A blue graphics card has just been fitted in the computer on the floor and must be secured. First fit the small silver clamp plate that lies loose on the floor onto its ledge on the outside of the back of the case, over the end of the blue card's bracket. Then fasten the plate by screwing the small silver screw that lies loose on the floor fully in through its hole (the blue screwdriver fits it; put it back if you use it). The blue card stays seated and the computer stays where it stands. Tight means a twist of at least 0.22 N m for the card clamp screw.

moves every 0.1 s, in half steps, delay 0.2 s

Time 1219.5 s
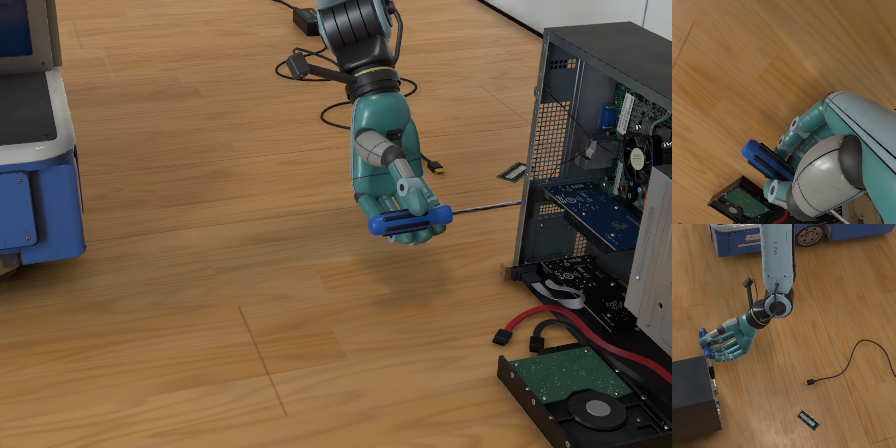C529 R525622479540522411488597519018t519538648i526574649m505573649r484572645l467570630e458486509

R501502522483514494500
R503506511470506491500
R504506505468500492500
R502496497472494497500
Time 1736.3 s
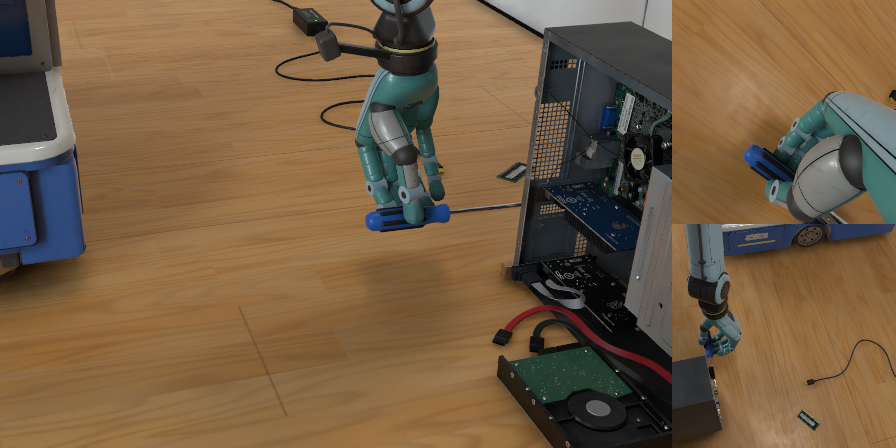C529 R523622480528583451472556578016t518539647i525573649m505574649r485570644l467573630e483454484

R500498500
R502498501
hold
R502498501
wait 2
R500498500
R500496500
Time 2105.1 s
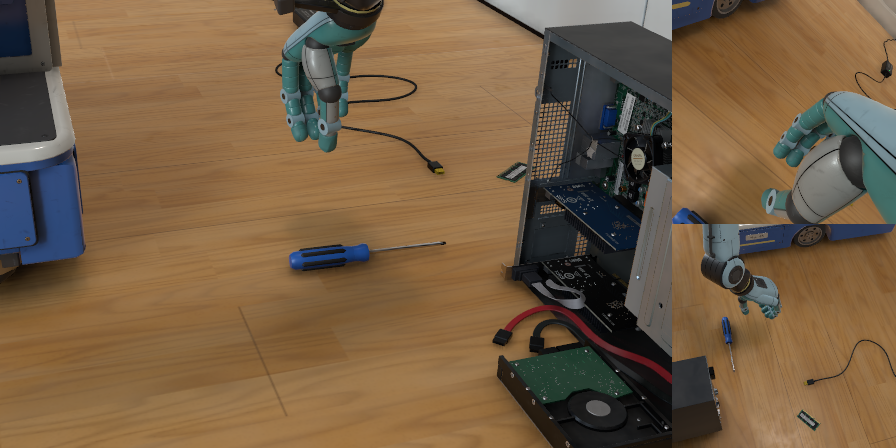C529 R499611508510598483453520586036t517529648i525583649m505583649r485583645l467585630e465451488

R555480430463482465500
R563476436465480462500
R570474444469480459500
R577472456472480457500
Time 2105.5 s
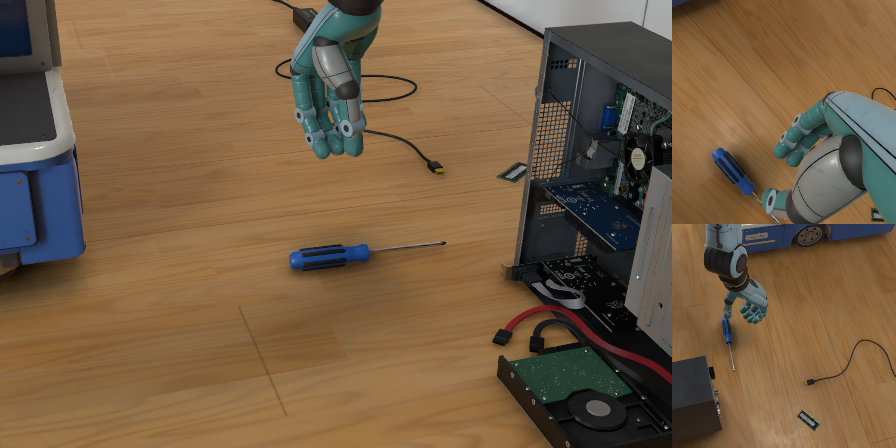C529 R507608496528590466451544575036t517529648i525583649m505583649r485583645l467585630e465444489

R578472468476480455500
R583472480480478452500e515476514
R584472493486478451500e518482513
R583474507491476450500e503496511
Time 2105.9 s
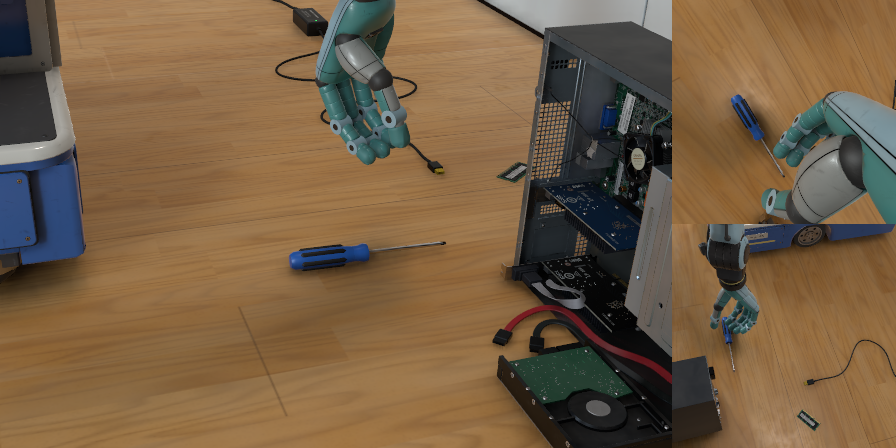C529 R520604490551576459456564563036t518529648i525583649m505583649r485583645l467585630e466440491

R580478519495474450500e490508508
R575480530500474451500e482520506
R571484544504472451500
R562488555509472454500
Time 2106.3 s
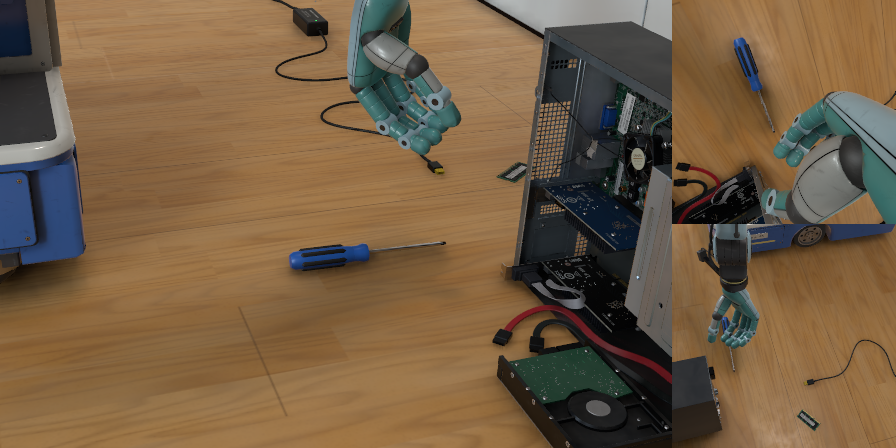C529 R532600491571560464465575556036t518529648i525583649m505583649r485583645l467585630e466439492

R555492567514470455500
R544498574517468457500
R534502582521466459500
R524506587523464463500
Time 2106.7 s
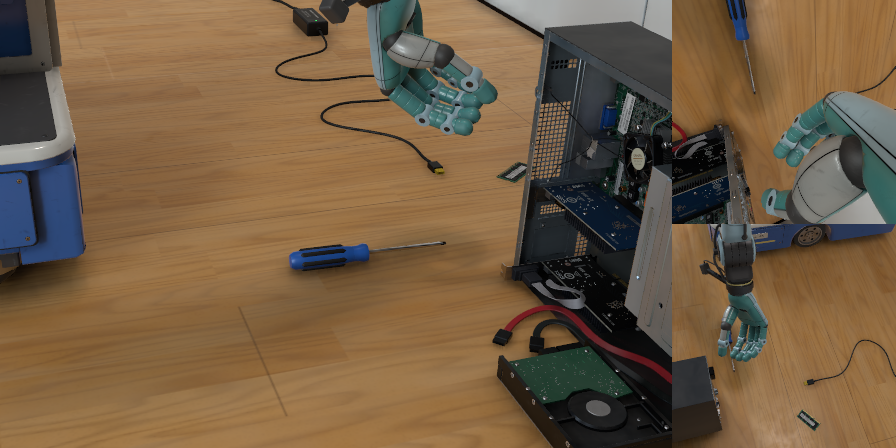C529 R543597502589540480477580556036t518529648i525583649m505583649r485583645l467585630e464445494

R513510593525464466500
R501514597529462468500
R490518600530462471500
R479522600532460475500
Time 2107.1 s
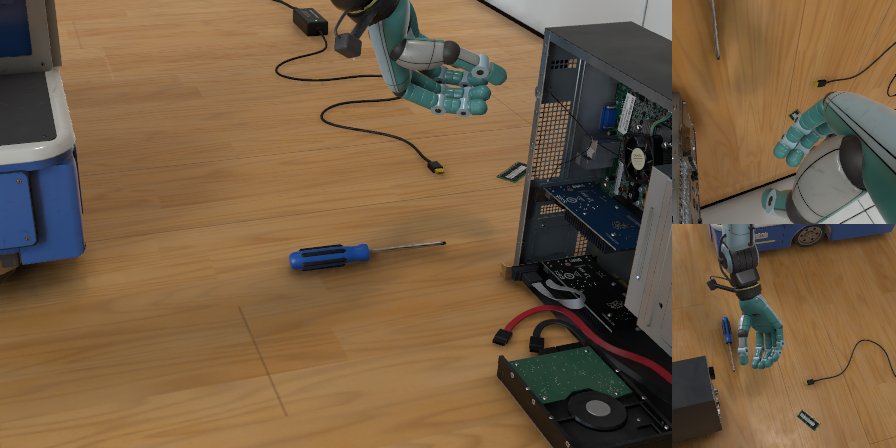C529 R547597516597524500481576562036t518529648i525583649m505583649r485583645l467585630e463455494

R467524599533460478500
R455526599535458482500
R447528597536458484500
R435530594536456487500
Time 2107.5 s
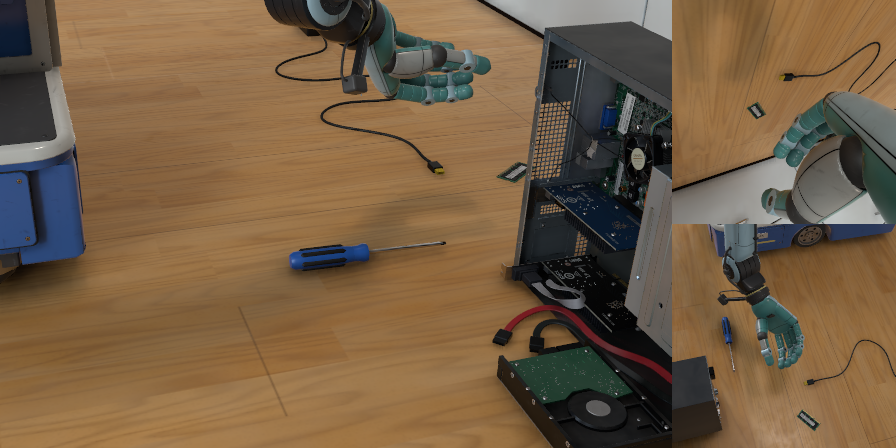C529 R543600533597510523477567570036t518529648i525583649m505583649r485583645l467585630e461467495

R443530578532462489500
R473530544528472493500
R519526507519486495500
R564522469511502497500
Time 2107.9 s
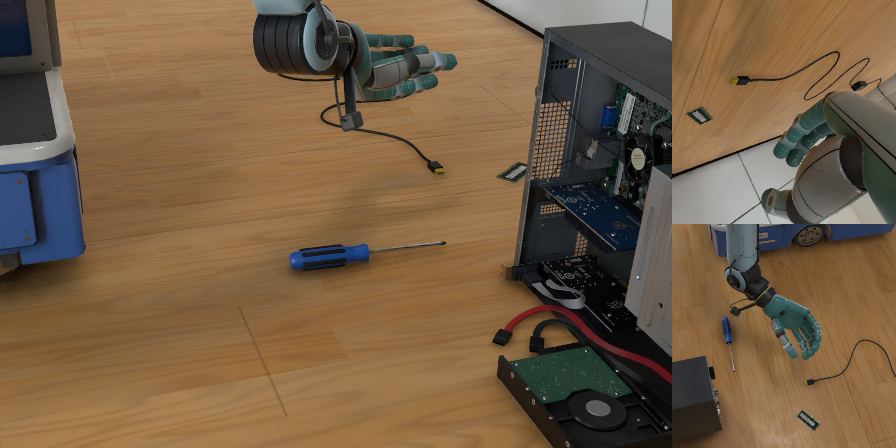C529 R534603547591499542466556575036t518529648i525583649m505583649r485583645l467585630e458480495

R595518446506512499500
R611516430503520499500
R616516426500522500500
R617516424500520500500
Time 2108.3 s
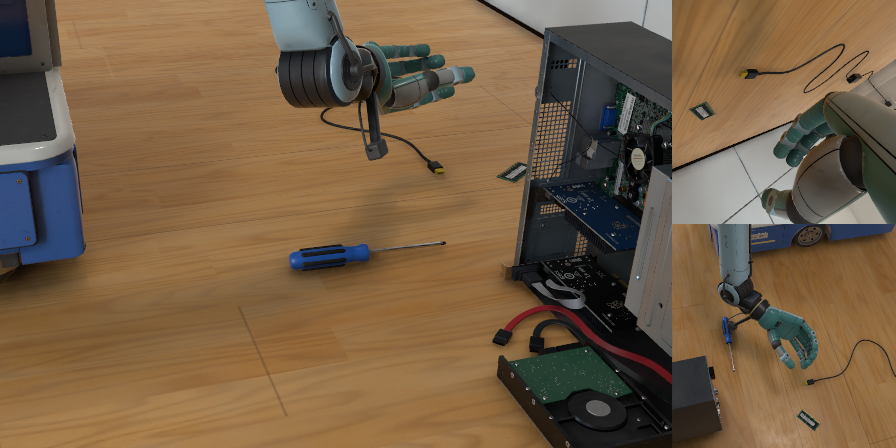C529 R546606541592496539468553579036t518529648i525583649m505583649r485583645l467585630e458490490

R612516428500516500500
R602516434
R581514444e500558469
R553510464
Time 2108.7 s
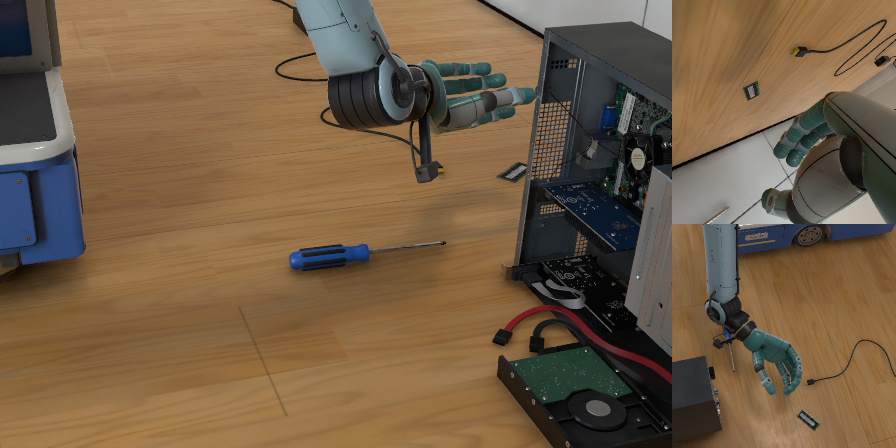C529 R564609530595495531476552582036t518529648i525583649m505583649r485583645l467585630e458500484

hold
hold
hold
hold
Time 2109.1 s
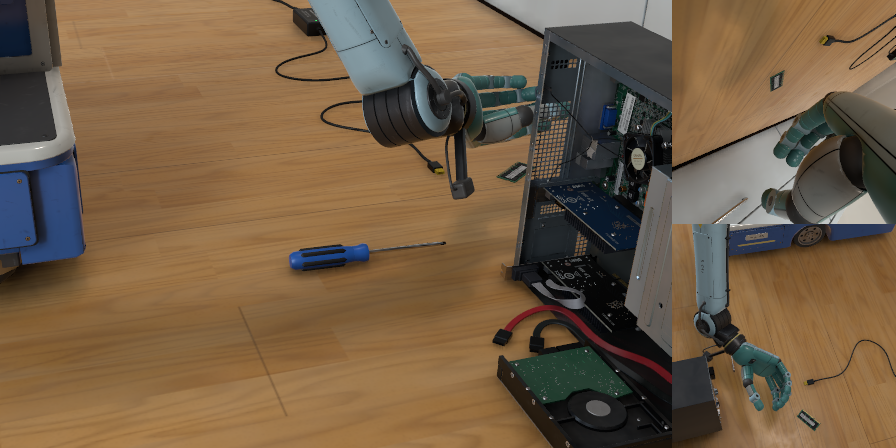C529 R570610525595496530476552582036t518529648i525583649m505583649r485583645l467585630e458505482

hold
R497508501503510511500
R494518501507520523500
R492524502511526532500
R489530503513530536500
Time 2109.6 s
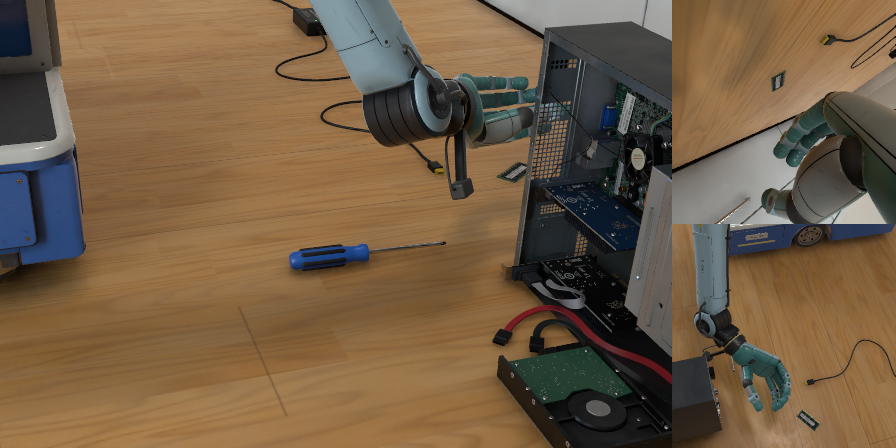C529 R570611525596499527477551583036t518529648i525583649m505583649r485583645l467585630e459503483

R491530499515530537500
R492530498515530540500
R496534491515530540500
R500536481514530539500
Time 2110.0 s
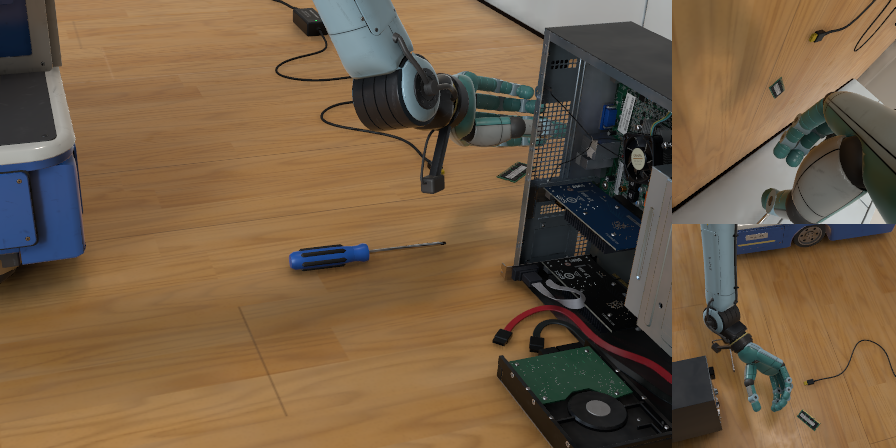C529 R569617524598517512482540590036t518529648i525583649m505583649r485583645l467585630e461499486

R504538474514530539500
R503538472513530536500
R505534473512526533500
R503530476511522528500
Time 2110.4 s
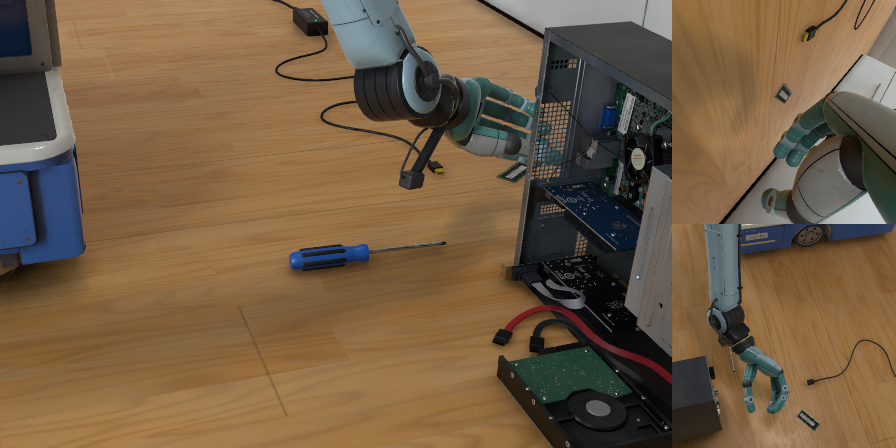C529 R569623521593536499489530595036t518529648i525583649m505583649r485583645l467585630e463497487

R501520484506516520500
R501510491
hold
hold
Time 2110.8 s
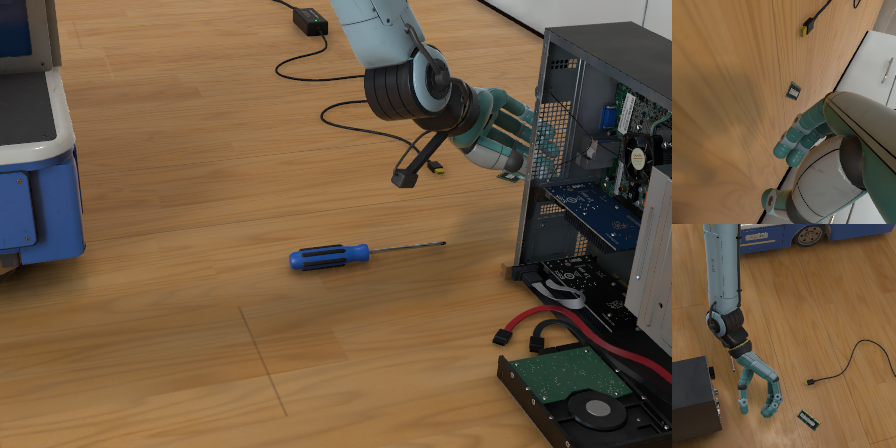C529 R569628517587548492495525597036t518529648i525583649m505583649r485583645l467585630e464498487

hold
R486484510497490489500
R470470522495478481500
R457458532493470472500
R450454535493466470500
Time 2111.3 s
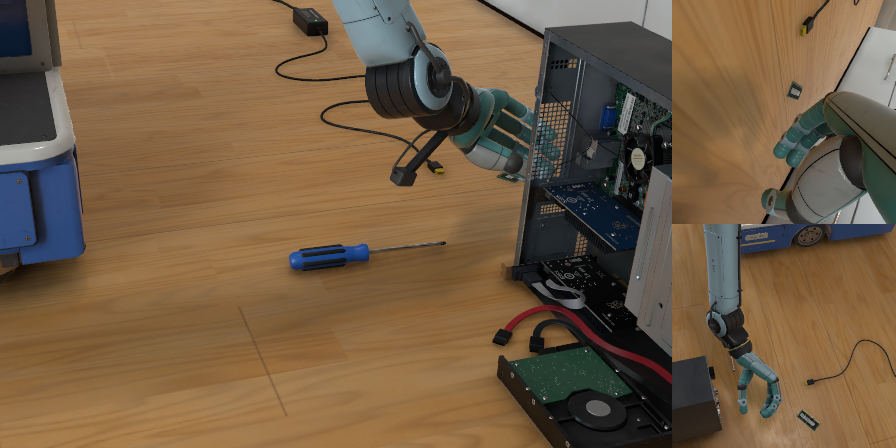C529 R568627518588547493494526597036t518529648i525583649m505583649r485583645l467585630e464496487

R443454543492466467500
R437456548492464467500
R428460556492464467500
R422462562492464467500
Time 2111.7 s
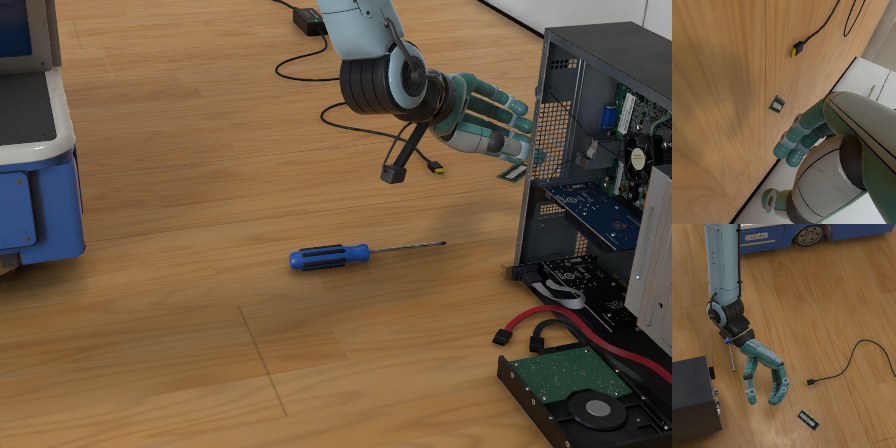C529 R561620524594532507483531593036t518529648i525583649m505583649r485583645l467585630e464490488

R417466566492464467500
R415466570492464467500
R414466571492464467500
R412466570492464467500
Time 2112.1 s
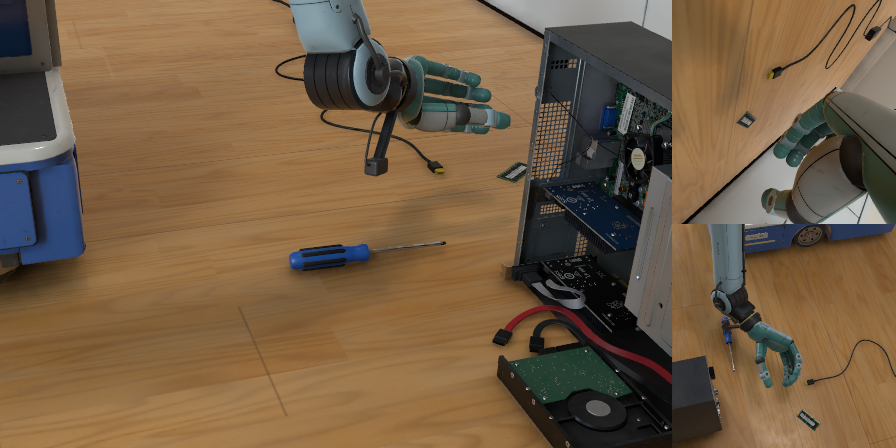C529 R549613534596517524472539588036t518529648i525583649m505583649r485583645l467585630e463486491

R414466571492464467500
R419468567493466470500
R441476550496474476500
R463486529
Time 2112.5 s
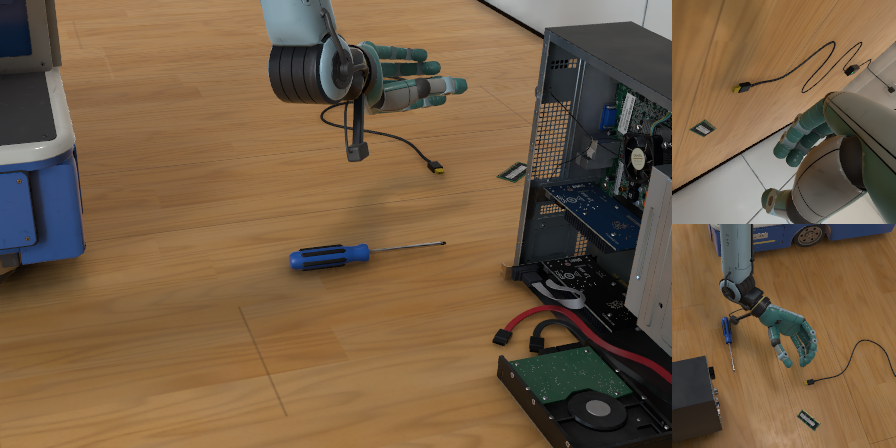C529 R536607545591502541463548580036t518529648i525583649m505583649r485583645l467585630e461484494

hold
hold
hold
hold
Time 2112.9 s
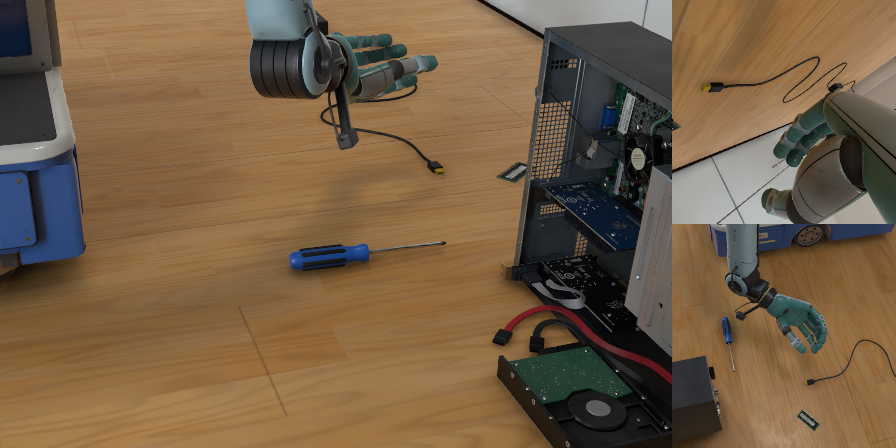C529 R530605551587496548461552576036t518529648i525583649m505583649r485583645l467585630e460483496

R522494471490510501500
R545486443479522504500
R561480416471534505500
R564478403469538509500
